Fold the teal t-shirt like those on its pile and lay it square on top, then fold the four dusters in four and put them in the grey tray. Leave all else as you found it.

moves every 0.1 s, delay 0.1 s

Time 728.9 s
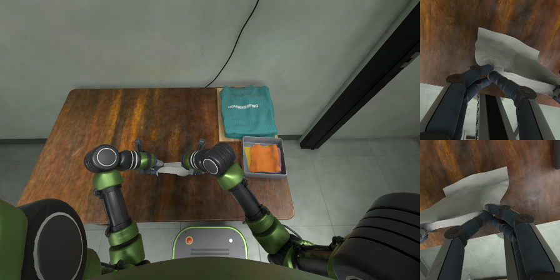C560 R484674318493598518597511478000t500493646i512506647m488504647e556656242 L445674318507598518597489520000t500507645i512495647m488496647e449654228 E500560

R500472499e501472499 L500473499e500472500
R500471499e500472500 L500471499e500472500
R501472499e501472499 L501472499e500472500
R501472499e500472499 L501471499e500472500
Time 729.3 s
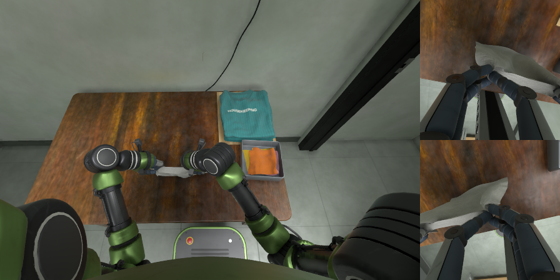C560 R484674318493598518597511478000t500493646i512506647m488504647e555654242 L445674318507598518597489520000t500507645i512495647m488496647e448652228 E500560

R501473499e501472499 L501473499e500472500
R500472499e501472499 L500472499e500472500
R500473499e501472499 L500474499e500471499
R500477499e502471498 L500477499e501471498
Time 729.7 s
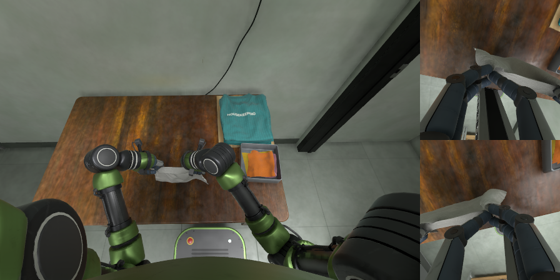C560 R483672319493598518597511479000t500493646i512506647m488504647e555654244 L444672319507598518597489521000t500507645i512495647m488496647e449652229 E500560

R500484499e502478498 L500484499e501478498
hold
hold
hold
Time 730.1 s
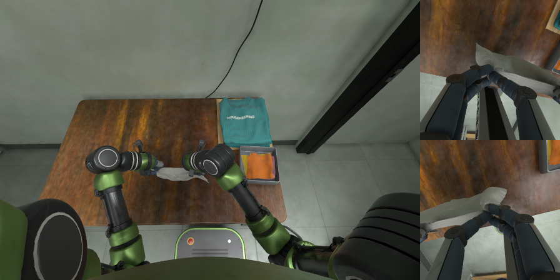C560 R484679318493598518597510479000t500493646i512506647m488504647e557657242 L445679318507598518597489521000t500507645i512495647m488496647e450655227 E500560

L501499499
hold
hold
hold
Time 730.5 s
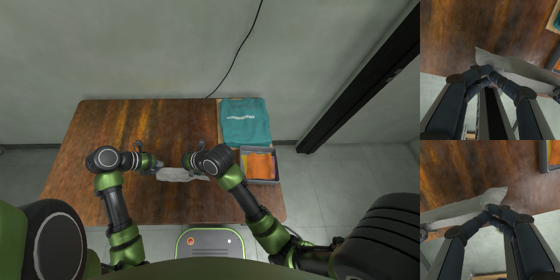C560 R484677319493598518597510479000t500493646i512506647m488504647e556655244 L445677319507598518597489521000t500507645i512495647m488496647e450653229 E500560

B498495500
B493483500
R502499498 B487468500
B482456500
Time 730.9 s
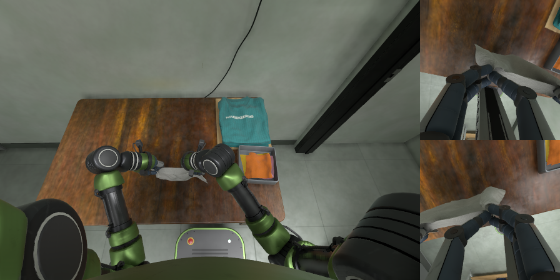C561 R488677318494598517597510479000t500493646i512506647m488504647e562655242 L449677318508598518597489521000t500507645i512495647m488496647e456653226 E500560

B480452500
B481456500
B486467500
B493483500
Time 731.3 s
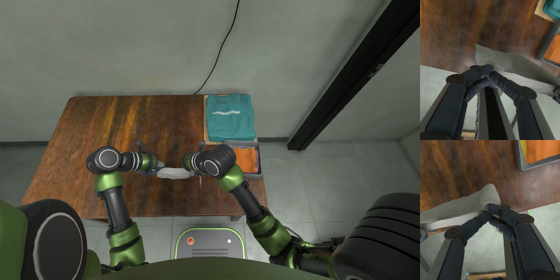C561 R489678316492598518597511479000t500493646i512506647m488504647e558656243 L450678317506598518597490521000t500507645i512495647m488496647e452655227 E500560

hold
hold
hold
hold
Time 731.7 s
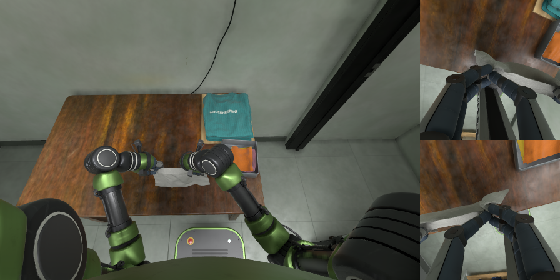C560 R485679319494598517597510479000t500493646i512506647m488504647e559657244 L446680320507598518597489521000t500507645i512495647m488496647e453656229 E500560

hold
hold
hold
hold
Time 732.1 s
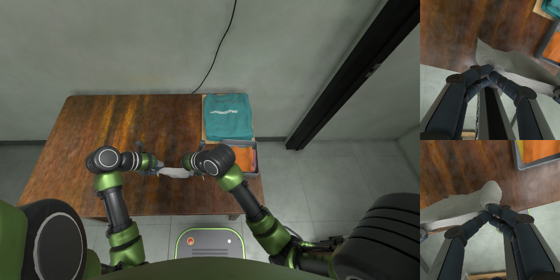C560 R488679318493598518597511479000t500493646i512506647m488504647e560657243 L448679319506598518597490521000t500507645i512495647m488496647e453655228 E500560

hold
hold
hold
hold
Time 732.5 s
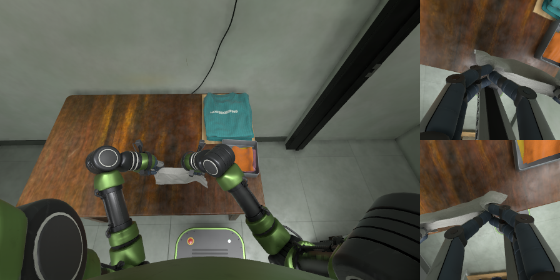C560 R487679319493598518597510479000t500493646i512506647m488504647e560657243 L448679319507598518597489521000t500507645i512495647m488496647e454655228 E500560

hold
hold
hold
hold
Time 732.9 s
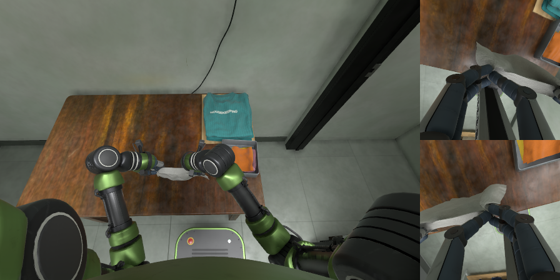C560 R487679319493598518597511479000t500493646i512506647m488504647e559657244 L448679319507598518597489521000t500507645i512495647m488496647e453655228 E500560

hold
hold
hold
hold
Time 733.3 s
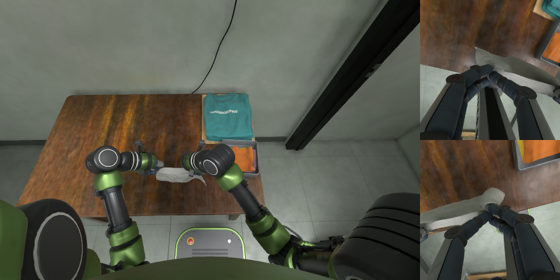C560 R487679319493598518597510479000t500493646i512506647m488504647e560657243 L448679319507598518597489521000t500507645i512495647m488496647e453655228 E500560

hold
hold
hold
hold
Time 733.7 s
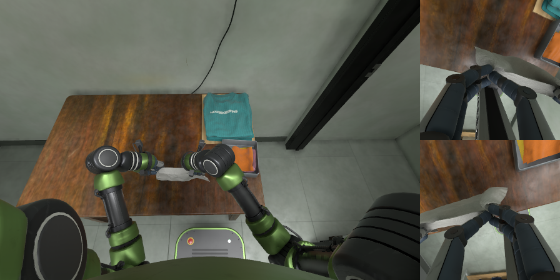C560 R487679319493598518597510479000t500493646i512506647m488504647e560657244 L448679319507598518597489521000t500507645i512495647m488496647e453655228 E500560

hold
hold
hold
hold
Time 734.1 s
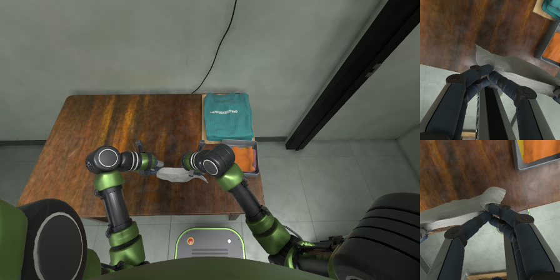C560 R487679319493598518597510479000t500493646i512506647m488504647e560657244 L448679319507598518597489521000t500507645i512495647m488496647e453655228 E500560

hold
hold
hold
hold
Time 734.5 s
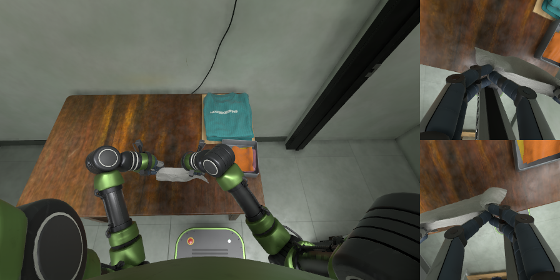C560 R487679319493598518597510479000t500493646i512506647m488504647e560657244 L448679319507598518597489521000t500507645i512495647m488496647e453655228 E500560

hold
hold
hold
hold
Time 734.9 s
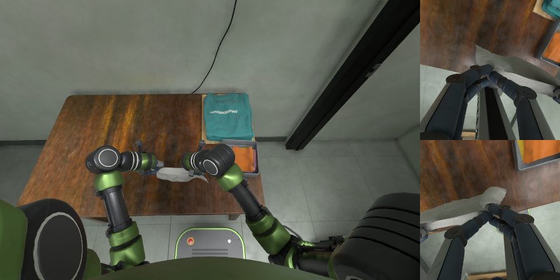C560 R487679319493598518597510479000t500493646i512506647m488504647e560657244 L448679319507598518597489521000t500507645i512495647m488496647e453655228 E500560

hold
hold
hold
hold
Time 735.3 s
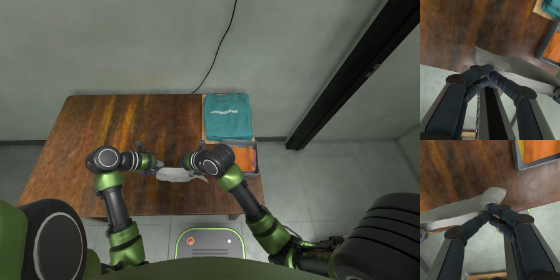C560 R487679319493598518597510479000t500493646i512506647m488504647e560657244 L448679319507598518597489521000t500507645i512495647m488496647e453655228 E500560

hold
R500502499 L501502499
R501505500 L501505500
R501509501501499499500 L501508501501501501500
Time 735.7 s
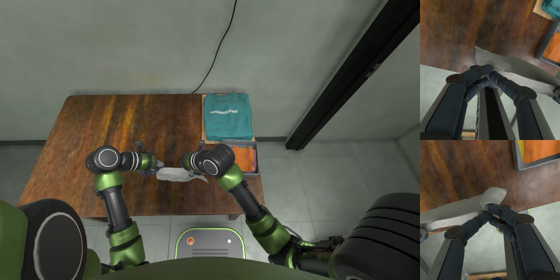C560 R487679319493598518597510479000t500493646i512506647m488504647e560657243 L448680319507598518597489521000t500507645i512495647m488496647e453655228 E500560

R501512503 L501510503
R500512507 L501511506501501501500
R500511510 L501511509501501501500
R500510514501499500500 L500510514
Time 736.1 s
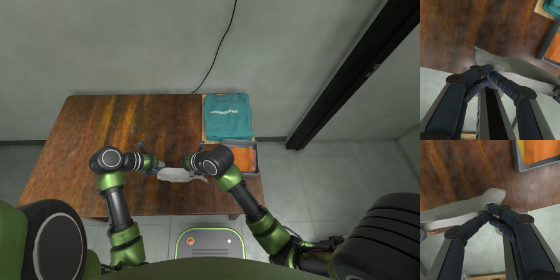C560 R487683321494598518598510480000t500493646i512506647m488504647e560657244 L448683321506598519597490520000t500507645i512495647m488496647e453655228 E500560

R500510517501499499500 L500510517
R501510518 L500510519501501501500
R500510519501500499500 L501510518
R500510518 L501510518501501501500
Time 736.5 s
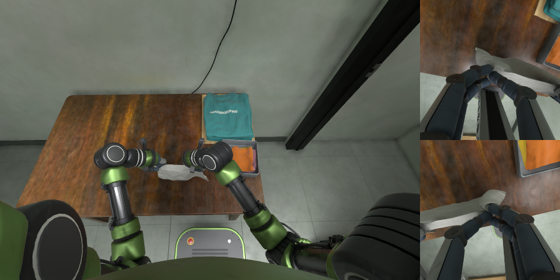C560 R487686326495598519598509481000t500493646i512506647m488504647e557657246 L448686327505598519598491519000t500507645i512495647m488496647e451656232 E500560

R500510518501500499500 L501510518
R501510518502499499500 L500511518501500501500
R501511518 L500512517
R501513517 L500512517501500501500
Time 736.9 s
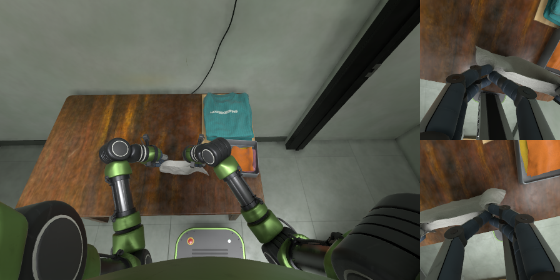C560 R487690332496598520598508482000t500493646i512506647m488504647e555657249 L448690332505598520598492519000t500507645i512495647m488496647e450657237 E500560

R500514518 L500513518501501501500
R500514518501500499500 L501514518
R500515517 L501515518501501501500
R501516517501499499500 L501515518
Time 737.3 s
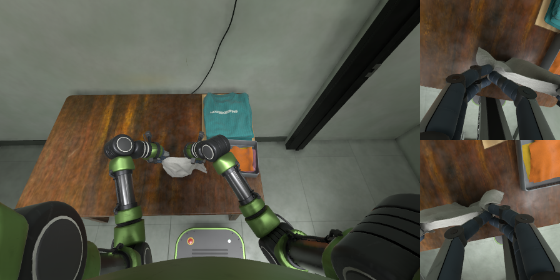C560 R487694338496598521598508482000t500493646i512506647m488504647e554657252 L448694338504598520598492518000t500507645i512495647m488496647e449657240 E500560

R501516518 L501516517
R501517518501499499500 L500516518501501501500
R501517518501499499500 L500517517
R500517518 L500518518501501502500
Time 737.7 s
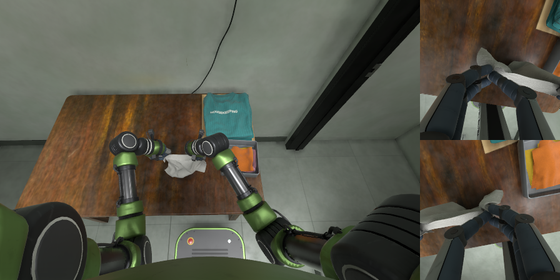C560 R487700344497598521598507483000t500493646i512506647m488504647e551656256 L448700344503598521598493517000t500507645i512495647m488496647e447657246 E500560

R500518518501499499500 L501518518
R500519518501499499500 L501519518501501501500
R501519518501498499500 L501518518501501501500
R501519518501498499500 L501519518502502501500
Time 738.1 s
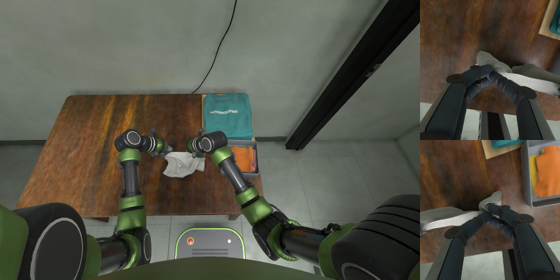C560 R487705349498598522599506484000t500493646i512506647m488504647e550656259 L448705349502598521599494516000t500507645i512495647m488496647e447657249 E500560

R501518518 L501518518
R501519518502499499500 L501519518502501501500
R501519518502499499500 L500519518502501501500
R500519517502499499500 L500519518502501502500
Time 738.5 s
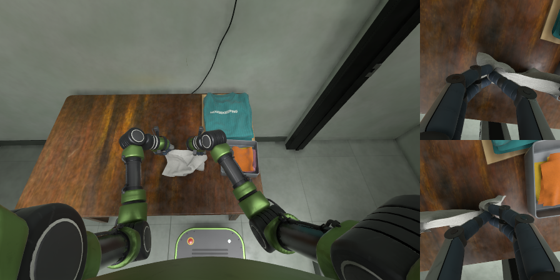C560 R487712356499597523599505486000t500493646i512506647m488504647e547655265 L448712356501597523599495514000t500507645i512495647m488496647e446657256 E500560

R500518517502499499500 L500519517
R500518517502499499500 L501518517502501501500
R501518516502499499500 L501517516502501501500
R501515514502499499500 L501514514502501501500
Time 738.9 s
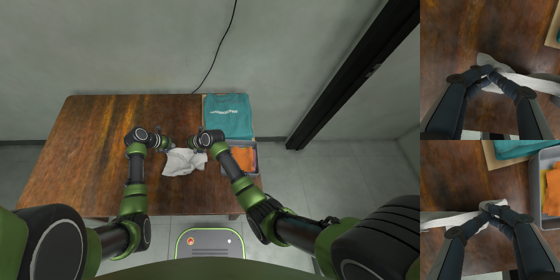C560 R487718362500597525599504487000t500493646i512506647m488504647e545653270 L448718362500597524599496513000t500507645i512495647m488496647e445656261 E500560

R501512511 L501511511502501501500
L501507506
hold
hold
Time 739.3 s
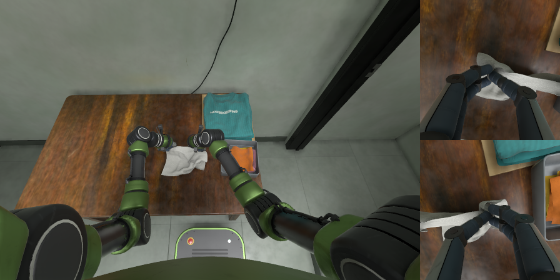C560 R487722365500597526599503488000t500493646i512506647m488504647e544652272 L448721365500597526599497512000t500507645i512495647m488496647e445655263 E500560

hold
L500499499
hold
R500498498 L500497498
R500494496 L500494496
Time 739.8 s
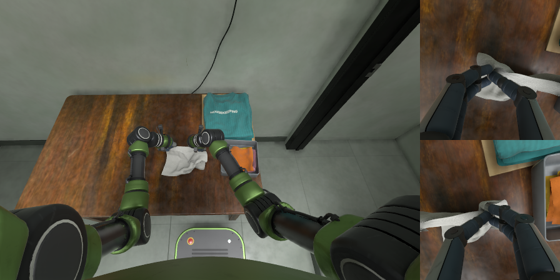C560 R487722365500597526599503488000t500493646i512506647m488504647e544652272 L448721365500597526599497512000t500507645i512495647m488496647e444655264 E500560

R501488493499500500500 L501488492499500500500
R501483489 L501483489499499499500
R501478486498501501500 L501478486498499499500
R501474482 L500474483498499499500
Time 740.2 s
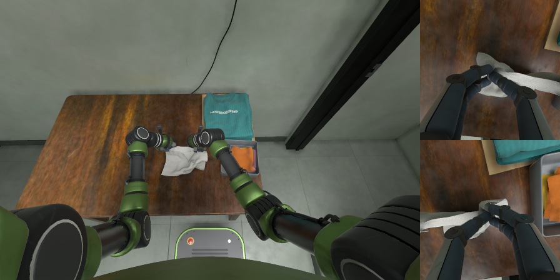C560 R487717362500597525599503487000t500493646i512506647m488504647e545653270 L448717362500597525599496513000t500507645i512495647m488496647e445656261 E500560

R501471480498502502500 L500471480498499499500
R501471478 L500471478498498499500
R501471477498502502500 L501471477498498498500
R501472476498502502500 L501471476498498498500
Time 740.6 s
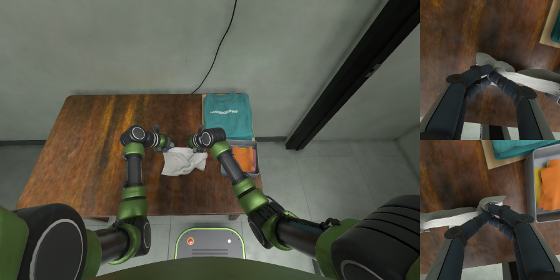C560 R487710357499597523599505486000t500493646i512506647m488504647e547654266 L448710357501597523599496514000t500507645i512495647m488496647e445656257 E500560

R500472476498502502500 L500471476498498498500
R500473475498502502500 L500472474498498498500
R500473474498502502500 L500473474498498497500
R501473473498502503500 L500474473498498497500
